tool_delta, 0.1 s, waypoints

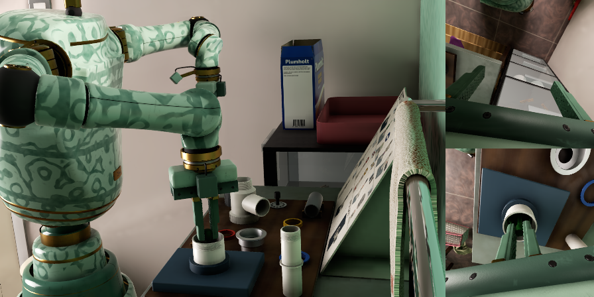R -53 415 988, 0 100 -1, 98 0 21, 13. L -54 360 1588, 0 100 0, 14 0 99, 110. Base. Camera 514, -2 26 97, 100 6 0

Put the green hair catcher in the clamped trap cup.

R501500502500501500520 L499500500500500500500 B500500500
